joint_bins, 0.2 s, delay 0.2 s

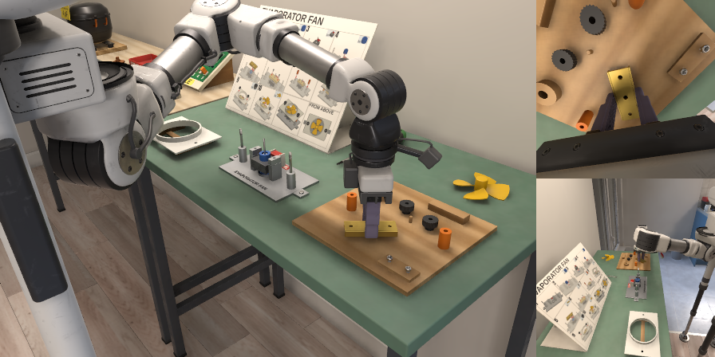R joints -35 107 93 124 78 78 -47, 597 -181 18, 0 0 -100, -63 -77 0, 30. Torso joints 584. Base. Camera 96 -648 483, 48 73 -48, 82 -57 -6

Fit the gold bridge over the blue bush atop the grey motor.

110 131 109 130 116 141 152 57 128 128 128 128
